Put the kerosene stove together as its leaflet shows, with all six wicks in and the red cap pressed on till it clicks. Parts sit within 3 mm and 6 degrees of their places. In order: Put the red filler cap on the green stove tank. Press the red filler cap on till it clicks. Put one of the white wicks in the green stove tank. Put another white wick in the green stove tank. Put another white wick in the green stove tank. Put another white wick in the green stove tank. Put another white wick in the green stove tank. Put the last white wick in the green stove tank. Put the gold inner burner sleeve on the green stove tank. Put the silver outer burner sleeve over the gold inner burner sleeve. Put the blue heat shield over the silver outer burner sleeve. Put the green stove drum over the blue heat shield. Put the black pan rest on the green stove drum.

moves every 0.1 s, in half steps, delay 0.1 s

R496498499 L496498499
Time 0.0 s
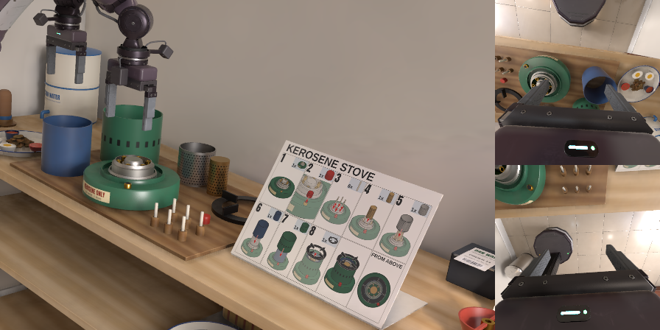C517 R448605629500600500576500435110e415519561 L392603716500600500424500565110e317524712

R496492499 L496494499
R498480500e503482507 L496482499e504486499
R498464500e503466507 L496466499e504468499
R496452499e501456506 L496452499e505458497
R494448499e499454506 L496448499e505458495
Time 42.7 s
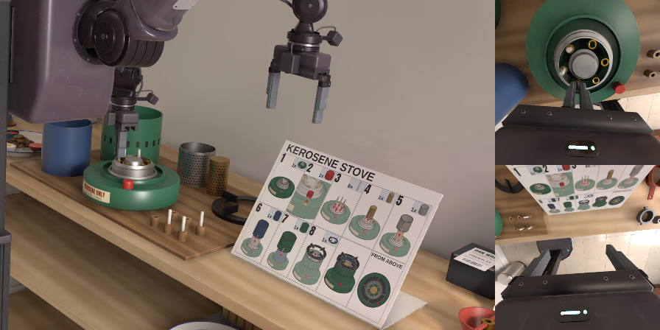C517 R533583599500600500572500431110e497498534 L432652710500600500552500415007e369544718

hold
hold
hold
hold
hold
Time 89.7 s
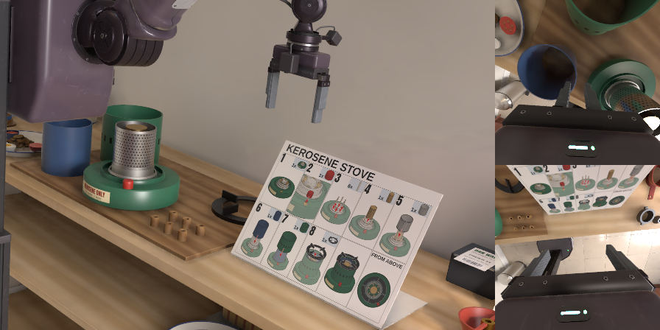C517 R533583600500600500572500431110e497498534 L405633747500600500597500475026e343540712

hold
L501498496502500500500
L498498498
hold
hold
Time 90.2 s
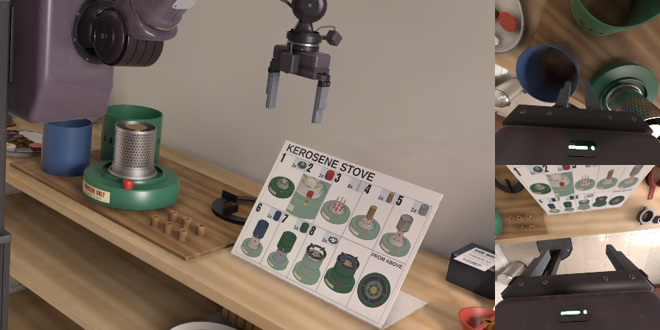C517 R533583599500600500572500431110e497498534 L404635747500600500597500477026e344540712

hold
hold
hold
L503498496
hold
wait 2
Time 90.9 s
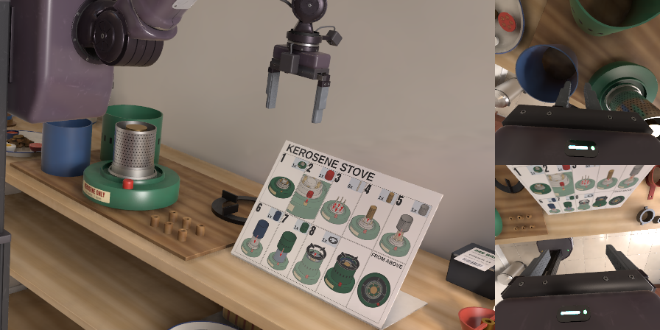C517 R533583600500600500572500431110e497498534 L405635747500600500597500477026e344540712

L499518496
L501538496
L500542498
L500534498e509516505
L498518498e504514503
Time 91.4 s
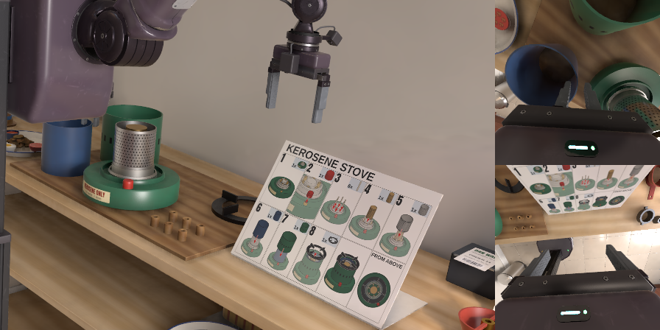C517 R533583600500600500572500431110e497498534 L405642747500600500597500477026e346542713

Le506508503
hold
L500498498500500500474
L500500498
hold
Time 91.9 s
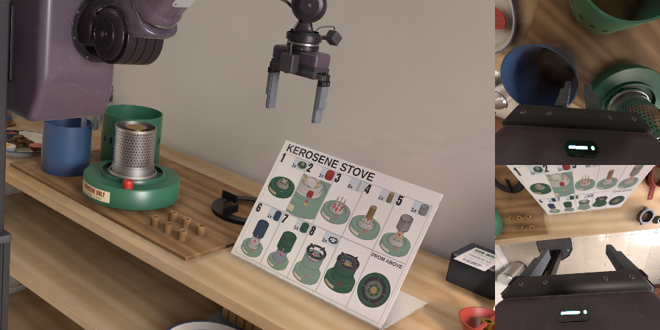C517 R533583599500600500572500431110e497497534 L405644747500600500597500477026e346544714

hold
hold
hold
hold
hold
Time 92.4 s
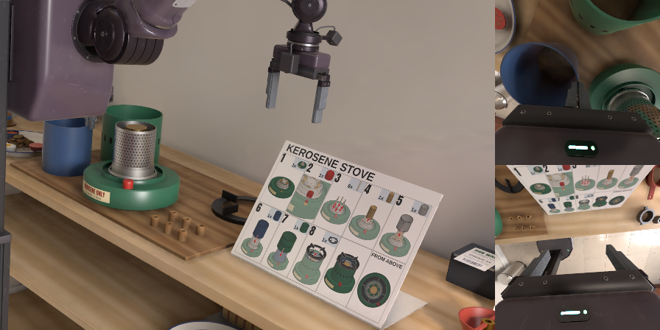C517 R533583600500600500572500431110e497497534 L405644747500600500597500477002e346544714

L498474498
L500448498
L507422497
L515404496
L527400494e520462501
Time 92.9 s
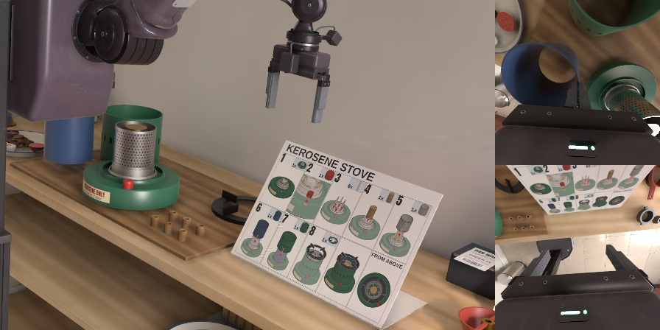C517 R533583600500600500572500431110e497497534 L406632747500600500597500477002e344542713

L537404493e536450503
L550410493e548442503
L560416490e559430498
L564424487e569432496
L569428484502500502500e576434491
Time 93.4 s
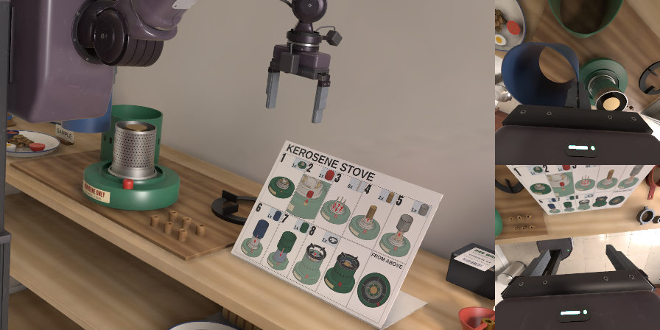C517 R533583600500600500572500431110e497498534 L419607745500600500597500477002e352528712

L574434474e579436485
L575440468e578444481
L575446456e572450476
L570452447e566456473
L564456436e558462474
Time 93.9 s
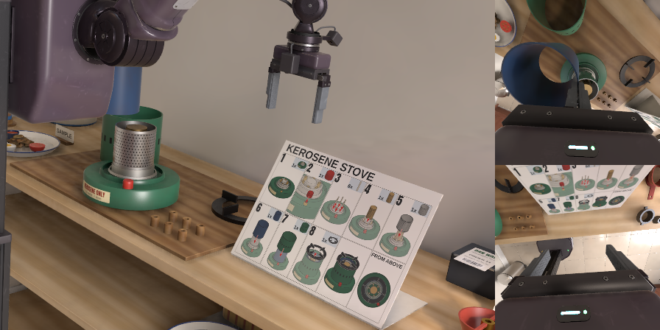C517 R533583599500600500572500431110e497498534 L442590736499600500597501477002e374509706

L557462427e553462469
L550470418500500502500e546470472
L544482415e541484480
L535502422e534496491
L527520437
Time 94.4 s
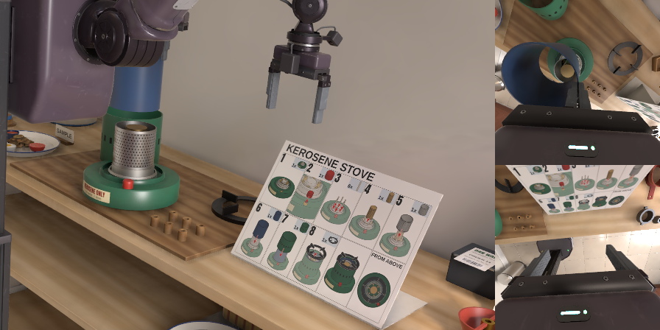C517 R533583599500600500572500431110e497498534 L456584715498600500597502477002e384503701

L514532462
L505538482
L499524496
hold
hold
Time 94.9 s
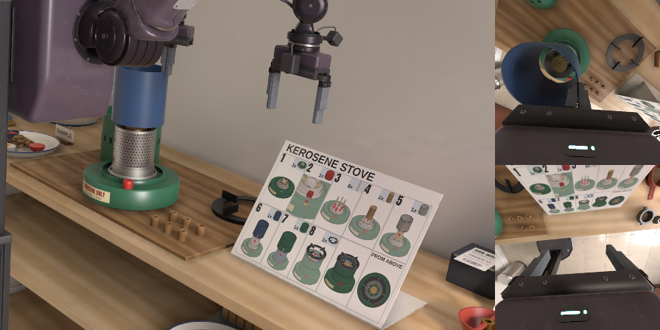C517 R533583600500600500572500431110e497498534 L459591709498600500597502477002e386506703

hold
L496498497
hold
L496498499502500502500
hold
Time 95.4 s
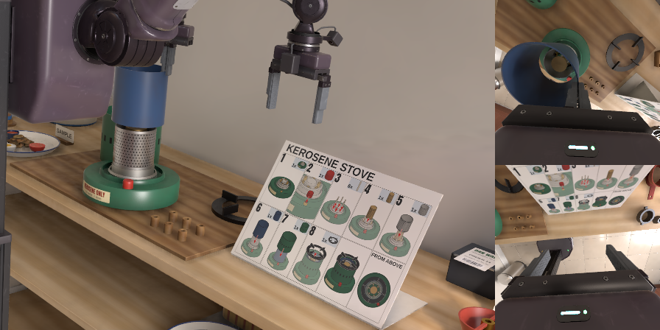C517 R533583599500600500572500431110e497498534 L459591709498600500597502477002e386506703

hold
L496498499
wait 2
L496498501
L493500503
hold
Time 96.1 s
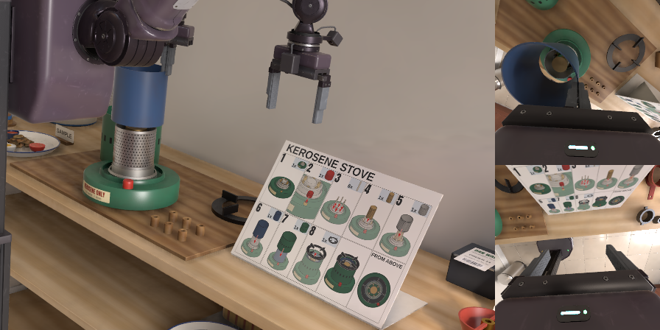C517 R533583599500600500572500431110e497498534 L459591709498600500597502477002e386506702

hold
hold
L495516495
L493538493500500498500
L493562495
